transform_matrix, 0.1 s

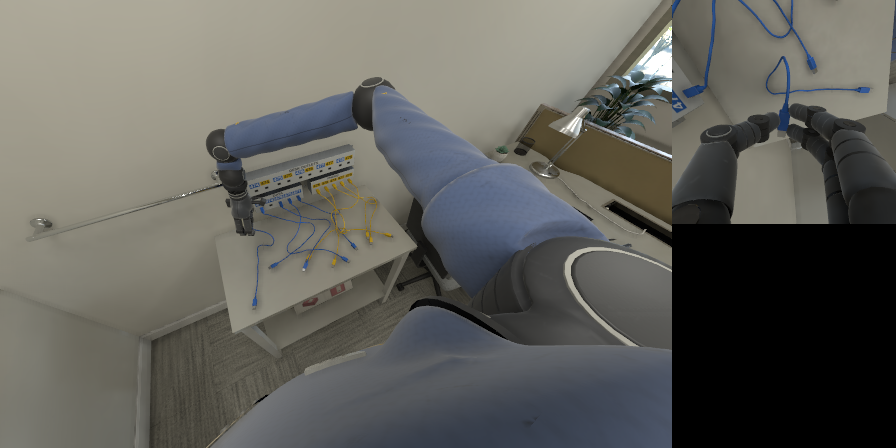R 777 22 206, 3 9 -100, -92 39 1, 9, tips 0 -17 176, 15 16 178, -15 14 178. Base. Head -27 51. Camera 127 -39 917, 56 -28 -78, -45 -89 0
matrix: -0.389 -0.921 0.029 0.777 -0.916 0.390 0.093 0.022 -0.097 0.010 -0.995 0.206; gripper: 0.009; thumb: 0.000 -0.017 0.176; index: 0.015 0.016 0.178; middle: -0.015 0.014 0.178
base: 0.000 0.000 0.000
head: -0.470 0.889

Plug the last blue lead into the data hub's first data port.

matrix: -0.666 -0.743 0.059 0.808 -0.740 0.669 0.067 0.003 -0.089 0.002 -0.996 0.207; gripper: 0.000; thumb: 0.000 -0.001 0.169; index: 0.015 0.003 0.173; middle: -0.015 0.002 0.173
